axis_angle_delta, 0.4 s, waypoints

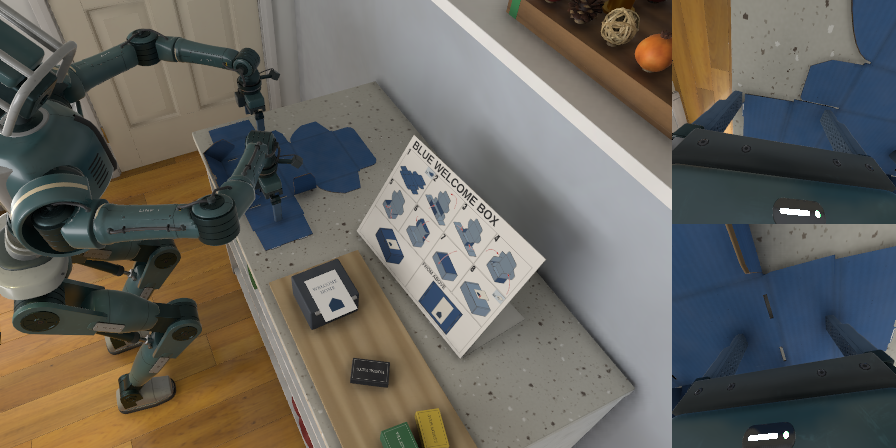R 503 -118 15, 1 0 -100, 2 -100 0, 110. L 566 192 38, 0 1 -100, 1 -100 -1, 110. Base. Camera 267 -1087 1093, 26 59 -77, 91 -41 0

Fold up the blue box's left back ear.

right position: -0.2 -0.2 -1.2; rotation: -0.76 0.58 -0.30 0.7; gripper: 11.0
left position: 3.3 5.0 -1.6; rotation: 1.00 0.08 0.05 0.8
base: 0.0 0.0 0.0
